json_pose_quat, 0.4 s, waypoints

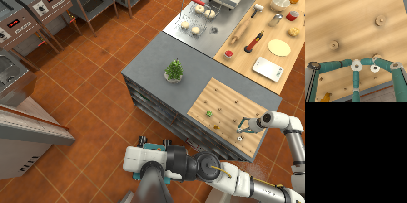R 286 -576 57, 0 0 -100, -99 -14 0, 21, tips 0 -17 199, 16 9 199, -14 8 200. Base. Camera 39 -5 1022, 36 6 -93, 14 -99 -1
{"arm": {"position": [0.286, -0.576, 0.057], "rotation": [0.002, -0.755, 0.656, -0.001], "gripper": 0.021, "thumb": [0.000, -0.017, 0.199], "index": [0.016, 0.009, 0.199], "middle": [-0.014, 0.008, 0.200]}, "base": [0.000, 0.000, 0.000]}

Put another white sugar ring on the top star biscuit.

{"arm": {"position": [0.380, -0.463, 0.121], "rotation": [0.000, -0.755, 0.656, 0.001], "gripper": 0.007, "thumb": [0.000, -0.012, 0.198], "index": [0.009, 0.005, 0.197], "middle": [-0.008, 0.004, 0.197]}}
